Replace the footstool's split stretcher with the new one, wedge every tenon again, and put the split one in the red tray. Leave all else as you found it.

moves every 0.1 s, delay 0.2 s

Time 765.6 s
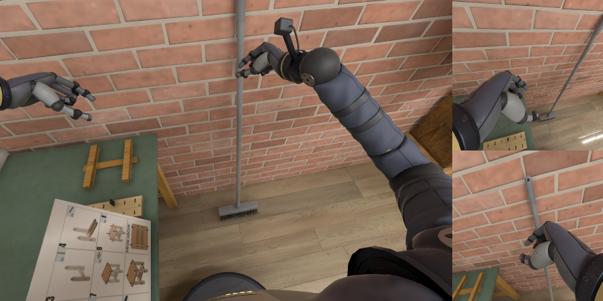C554 R513578381424561522518488598010t515529624i515565626m506543574r490540566l479539560e600593303 L423578345563577512526493404037t515489624i515418626m506456574r490460566l479461559e367562243 E486554

hold
E503500
E521502
E551504
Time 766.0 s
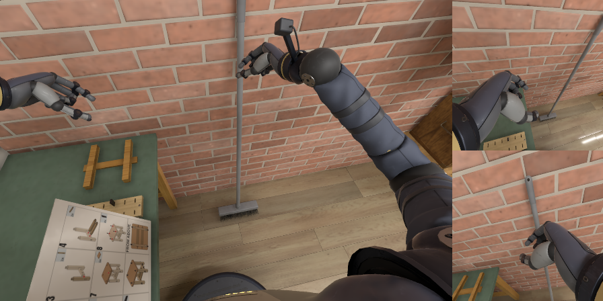C554 R513579381424561522518488598010t515529624i515565626m506543574r490540566l479539560e601593302 L423578345563577512526493404037t515489624i515418626m506456574r490460566l479461559e367562244 E486554

E586506
E615508
E633509
E637509
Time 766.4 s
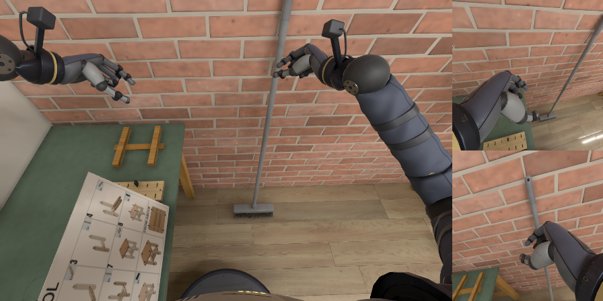C555 R546578375431561539540487591010t515529624i515565626m506543574r490540566l479539560e614593278 L450578360564577497504493400037t515489624i515418626m506456574r490460566l479461559e373561274 E500555

E625509
E600507
E564505
hold
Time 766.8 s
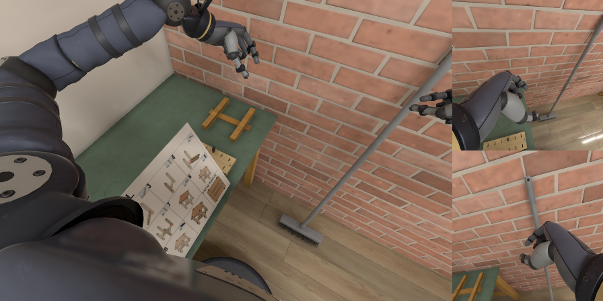C557 R615578330462561569582487556010t515529624i515565626m506543574r490540566l479539560e621592213 L526578369553577464450493414037t515489624i515418626m506456574r490460566l479461559e415561338 E532557

hold
hold
hold
hold
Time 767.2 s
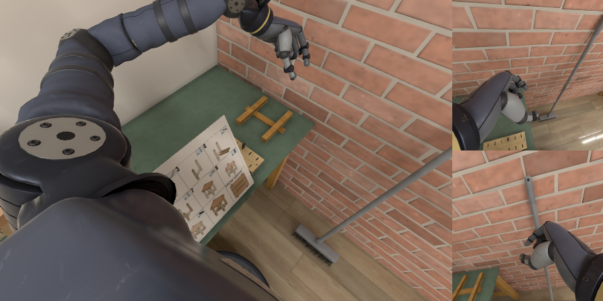C557 R629577311474561575590487542010t515529624i515565626m506543574r490540566l479539560e616592194 L547577364546577456437493423037t515489624i515418626m506456574r490460566l479461559e433561351 E541557

hold
L496508501501507501500t500497500i500502500
L493517503503514502500t500489500i500511500
L491521504504517502500t500488500i500512500
L490522504503518501500t500489500i501512500
L489523504503518501500t500490500
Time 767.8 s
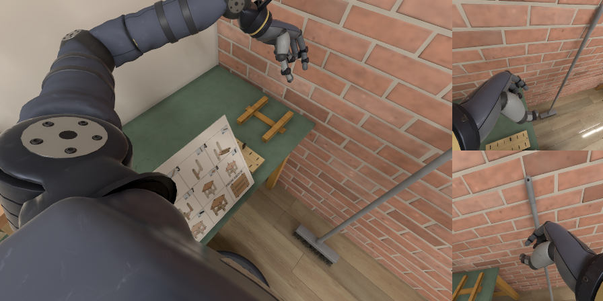C557 R629577311474561575590487542010t515529624i515565626m506543574r490540566l479539560e615592194 L546581364540578453429494430033t515486624i515421626m506456574r490460566l479461559e433561351 E541557

L489525504504518501500t500498500i500506500
L489526504505517501500t500497500
L487528504505517501500t500498499i500505499
L486530505504518501500t501489497i502512496m500500498r500500498l500500498
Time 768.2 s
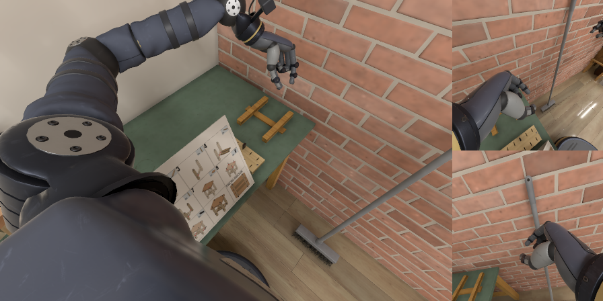C557 R629577310474561575590487542010t515529624i515565626m506543574r490540566l479539560e616592194 L541591366526582448413496450014t515473624i515432626m507456574r490460566l479461559e434565350 E541557

L485531505504518500500t500498499i500503499m499500500r500501500l500501500
L484532505504517499500t500494499i500506499m500500498r500500498l500500499
L483533505504517499500t500491498i501509498m500500497r500500497l501500498
L483535504504518499500t501489497i502511496
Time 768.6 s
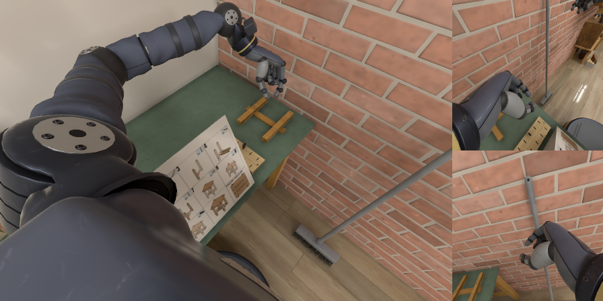C557 R629577310474561575590487542010t515529624i515565626m506543574r490540566l479539560e616592194 L535604368512585449404497474003t516467623i516442623m506456573r490460565l479461558e436570349 E541557

L482535504504518499500t500506502i499491502m500500502r500500502l500500502
L481535503504518500500t499510503m500500502r500500502l500500502e508507500
L480535503504518500500m500500502r500500502
L480535503504518499500m500500501r500500501l500500501
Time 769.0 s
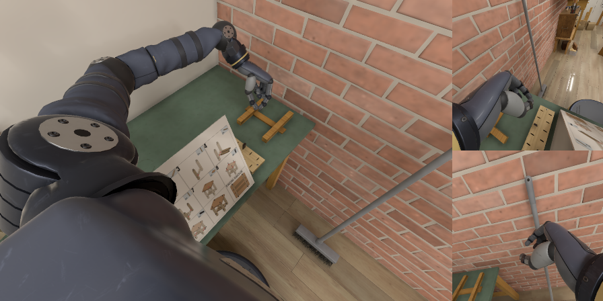C557 R629577310474561575590487542010t515529624i515565626m506543574r490540566l479539560e616592194 L527618370500588452400500499000t516462622i517447622m506456571r490460563l479461557e439575349 E541557

L479535502503517499500
L479535501503517500500r500500501
L479534501504518500500
L480534501504518500500
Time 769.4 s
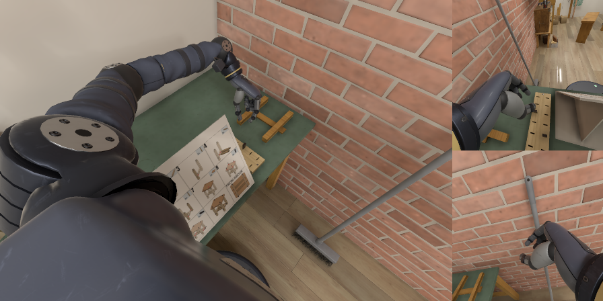C557 R629577310474561575590487541010t515529624i515565626m506543574r490540566l479539560e616592194 L518633371490590457403501525010t515471624i515435625m506456574r490460566l478461560e443579348 E541557

L480533501504517500500
L481531501504517500500
L482528500504516499500
L485524500503514499500
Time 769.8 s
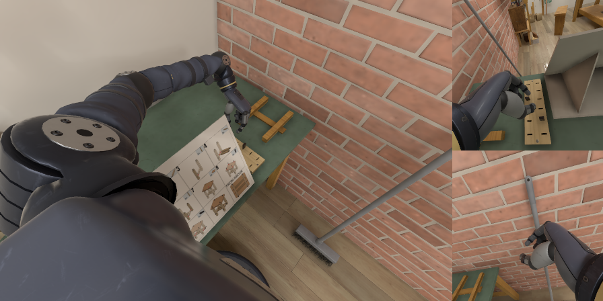C557 R629577310474561575590487541010t515529624i515565626m506543574r490540566l479539560e616592194 L508648372480592466413499549011t515471624i515435625m506456574r490460566l478461560e449583347 E541557

L488519501503511500500
L494510501502506500500
L498503500
hold
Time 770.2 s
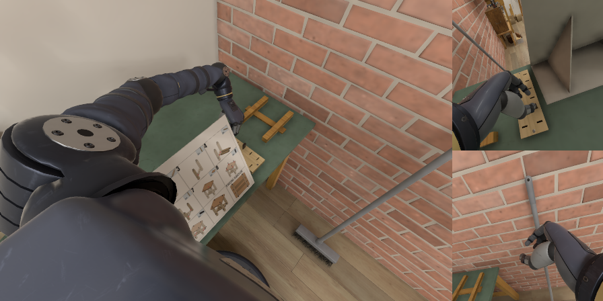C557 R629577310474561575590487542010t515529624i515565626m506543574r490540566l479539560e616592194 L502659373475594475425497566011t515471624i515435625m506456574r490460566l478461560e453586347 E541557

L500500500500500500500
hold
hold
L499506500
L499513501
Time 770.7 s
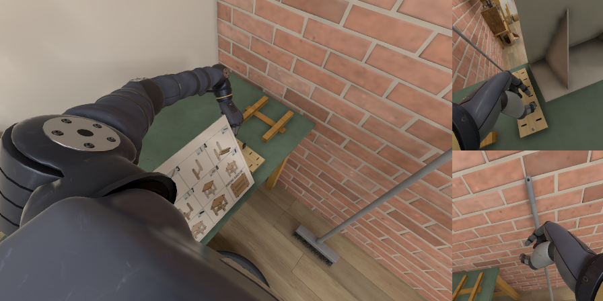C557 R629577310474561575590487542010t515529624i515565626m506543574r490540566l479539560e616592194 L501660373475594476426497567011t515471624i515435625m506456574r490460566l478461560e453586347 E541557

L499515501
L500513501
L499511501501499500500
L499509500
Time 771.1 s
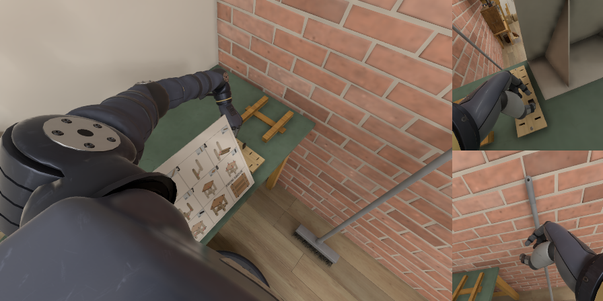C557 R629577310474561575590488542010t515529624i515565626m506543574r490540566l479539560e616592194 L501665373475594476426497567011t515471624i515435625m506456574r490460566l478461560e456588346 E541557

L499505500
L500502500
hold
hold
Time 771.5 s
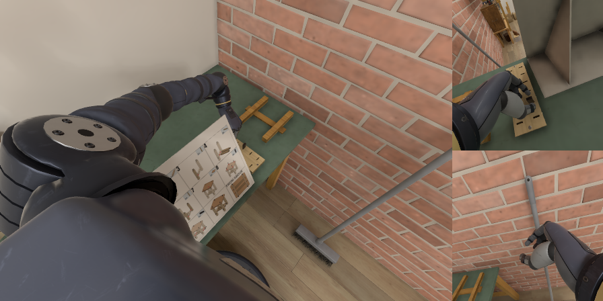C557 R629577310474561575590487542010t515529624i515565626m506543574r490540566l479539560e616592194 L501668373475594476425497566011t515471624i515435625m506456574r490460566l478461560e458589345 E541557

Lt500496500i500504500
Lt500495500i500505500
Lt500495500i500505500
Lt500495500i500505500
Lt500496500i501505500
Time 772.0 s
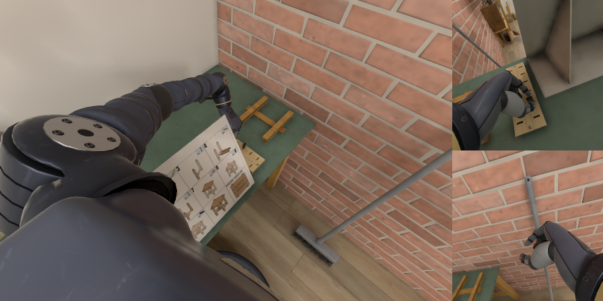C557 R629577310474561575590487542010t515529624i515565626m506543574r490540566l479539560e616592194 L501668373475594477425497566005t515468624i515439626m506456574r490460566l478461560e459589345 E541557

Lt500496500i501505500
Lt500496500i501506500
hold
Lt500496498i500505498l500500499
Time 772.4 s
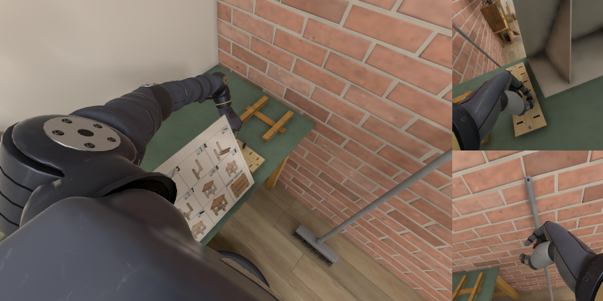C557 R629577310474561575590487542010t515529624i515565626m506543574r490540566l479539560e616592194 L501668373475594477425497566000t515463625i516444626m506456574r490460566l478461560e459589345 E541557

Lt501492497i501508496m500500497r500500497l501500498
Lt501490496i502510495l501500497
Lt501489496i502510496m500500497r500500497
Lt501490497m500500497r500500497l501499497
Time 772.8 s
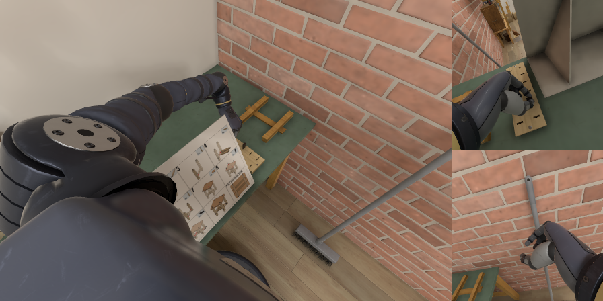C557 R629577310474561575590487542010t515529624i515565626m506543574r490540566l479539560e616592194 L500668373475594477425497566000t515462624i516445625m506456573r490460565l479461558e459589345 E541557

Lm500500497r500500497
Lm500500497l501500498
L500498500m500500497r500500497l500500498
L501491499e494493503
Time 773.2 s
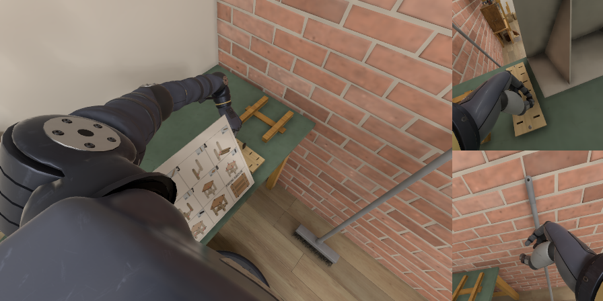C557 R629577310474561575590487542010t515529624i515565626m506543574r490540566l479539560e616592194 L500668373475594477425497566000t515462624i517445625m506456569r490460561l479460555e459589345 E541557

L501482499t501492498i501509497m500500497r500499497l500500498e487490504
L502474499m500500497l500499498
L505470497499498501500
L512468495496494505500m500499498r500499499
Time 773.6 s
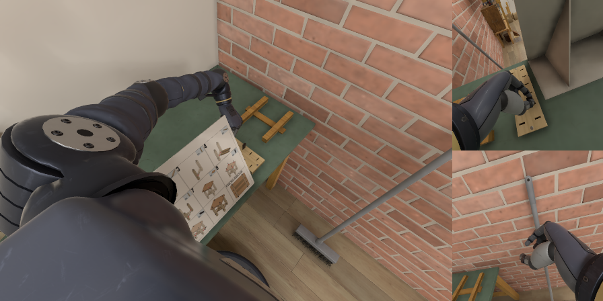C557 R629578310474561575590487542010t515529624i515565626m506543574r490540566l479539560e615592194 L501663373475594477425497566000t515462624i516445625m507456566r490460558l479460553e456587346 E541557

L519467493494489508500
L524465491494487509500r499499499l500499499
L524463491494486509500i501508497r499499499
L524463490493485510500r499498499
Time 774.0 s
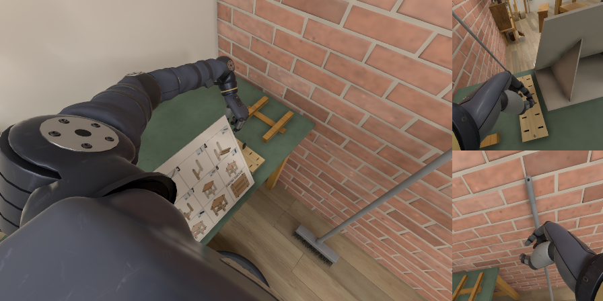C557 R629578310474561575590488542010t515529624i515565626m506543574r490540566l479539560e616592194 L507649370470590469419494558000t515462624i516445625m507455563r490459557l479459552e452583348 E541557

L524462490493485510500e505489506
L525463490493485510500e506488506
L524463491493485510500
L524463490492485510500
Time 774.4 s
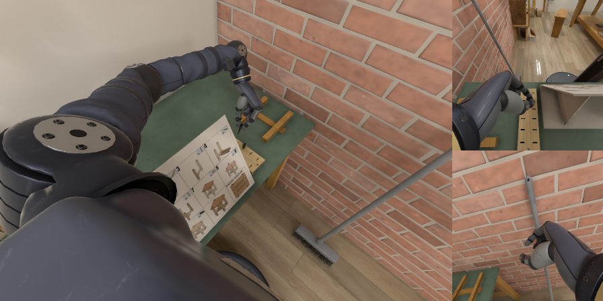C557 R629577310474561575590487542010t515529624i515565626m506543574r490540566l479539560e616592194 L518631365466581452409485538000t515462624i516445625m507455563r490457556l478458551e454578351 E541557

L524463491493485510500
L524463490493486510500
L524463490493486510500
L523463490493485510500
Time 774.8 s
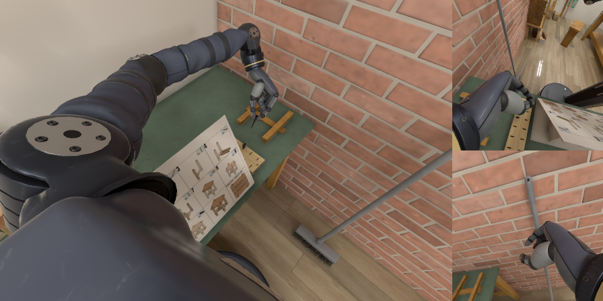C557 R629578310474561575590487542010t515529624i515565626m506543574r490540566l479539560e615592194 L527617361467572439406475522000t515462624i516445625m507455563r490457556l478458551e457575352 E541557

L523464490493485510500e507486505
L523463490493485510500e509486505
L522464491493486510500e511488504
L521466491494487509500e509489503
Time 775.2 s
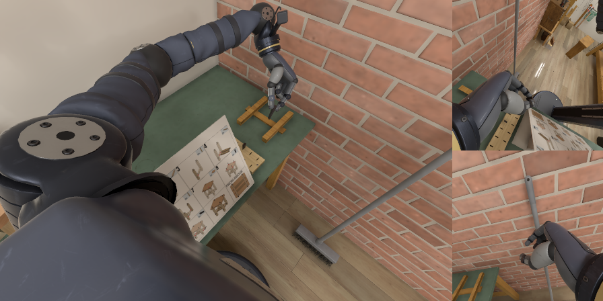C557 R629578310474561575590488542010t515529624i515565626m506543574r490540566l479539560e615592194 L538600356472560425407463505000t515462624i516445625m507455563r490457556l478458551e461570354 E541557

L519470491495488508500
L515475493495490507500
L511480495496492505500
L507489497498495503500
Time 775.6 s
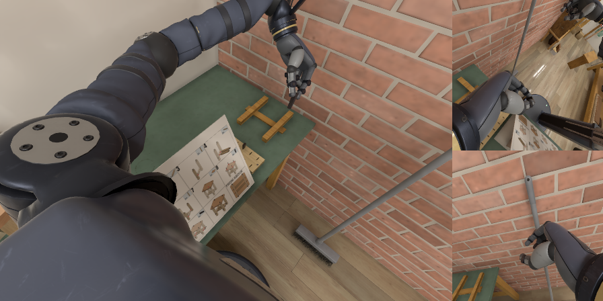C557 R629577310474561575590488542010t515529624i515565626m506543574r490540566l479539560e615592194 L546586352479550416413451492000t515462624i516445625m507455563r490457556l478458551e465565356 E541557

hold
L500500500
hold
hold
